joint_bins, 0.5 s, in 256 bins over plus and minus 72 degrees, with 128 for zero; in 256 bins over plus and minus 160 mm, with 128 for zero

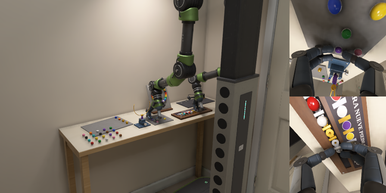R joints -18 -14 83 24 -100 41, 254 -125 814, 0 -5 -100, 91 -42 2, 11, tips 0 -15 129, 12 15 130, -12 12 130. L joints -8 -4 72 -9 -103 17, 351 246 811, 12 32 -94, -99 -1 -13, 18, tips 0 18 129, 12 -17 130, -12 -17 131. Torso joints 828. Base. Camera -921 1343 1487, 74 -61 -29, -63 -77 -1

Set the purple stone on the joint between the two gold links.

128 128 128 128 128 128 37 128 124 128 128 132 129 128 131 128 128 128 128 128 128 128 12 128 126 127 128 128 127 128 129 127 128 128 128 128
